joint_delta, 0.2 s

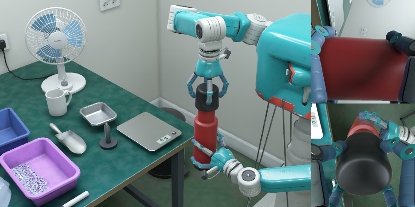R joints 101 48 -66 89 -74 103 -160, 473 -144 1064, -1 0 -100, 70 72 -1, 65, tips 0 -38 122, 39 0 123, 0 40 123, -40 0 122. L joints 58 9 -61 53 -24 50 -57, 472 -152 858, -15 -99 3, 76 -9 65, 87, tips 0 49 124, 57 0 124, 0 -51 124, -60 0 124. Torso joints 376. Camera 1322 536 1718, -57 -62 -54, -72 69 -2

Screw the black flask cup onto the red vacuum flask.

R497500499503497497501485t500529489i455506477m498451473r548505474 L501502499504500497502485t500469493i451514491m500539492r548513494
